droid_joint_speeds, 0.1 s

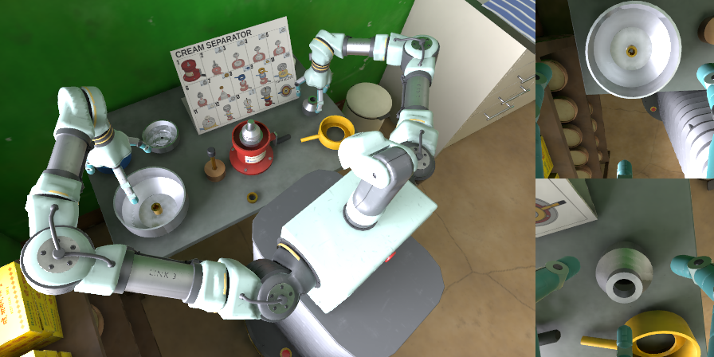R joints 99 61 -111 93 -114 91 -26, 494 -405 69, 0 0 -100, -86 -50 0, 98, tips 0 -56 146, 50 29 146, -50 29 147. L joints 129 46 -116 93 -101 113 -70, 491 296 302, 0 0 -100, 27 -96 0, 142, tips 0 82 147, 72 -41 147, -71 -41 147. Torso joints 285. Base. Camera -47 325 1055, 35 -33 -88, -65 -76 3

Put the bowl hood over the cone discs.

[-0.22, -0.04, 0.02, -0.07, -0.01, -0.22, 0.09, 0.35, 0.000, 0.000, 0.000, 0.000, 0.000, 0.000, 0.000, 0.000, 0.000, 0.00, 0.00, 0.00, 0.00, 0.00, 0.00, 0.00, 0.00, 0.000, 0.000, 0.000, 0.000, 0.000, 0.000, 0.000, 0.000, 0.000, 0.000, 0.000, 0.000, 0.00]
